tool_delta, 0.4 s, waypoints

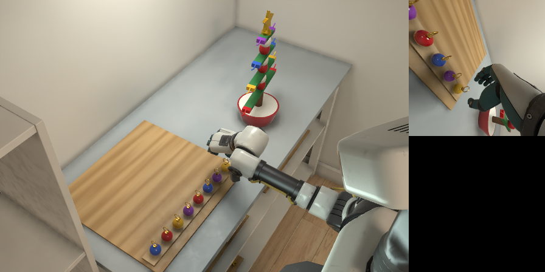R 64 977 908, 20 87 46, -92 0 40, 47, tips 15 16 124, 21 78 125, 4 78 126, -12 79 122, -28 81 110. Base. Camera 1074, 0 70 71, 100 0 0

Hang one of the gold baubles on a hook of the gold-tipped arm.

R532499556500500500501t500500500i500500500m500499499r500500500l500501500 B500500500
